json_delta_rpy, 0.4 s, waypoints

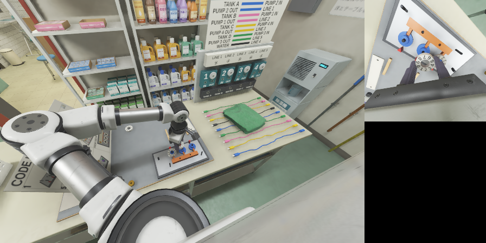R 567 -136 96, 1 0 -100, -74 67 0, 45. Base. Camera 244 -29 629, 64 -24 -73, -36 -93 0

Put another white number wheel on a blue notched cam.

{"arm": {"position": {"x": -8.2, "y": -12.9, "z": -3.0}, "rotation": {"roll": -0.2, "pitch": 0.1, "yaw": -3.1}, "grip": 0.32}, "base": {"forward": -0.1, "left": 0.2, "turn_left": 0.0}}
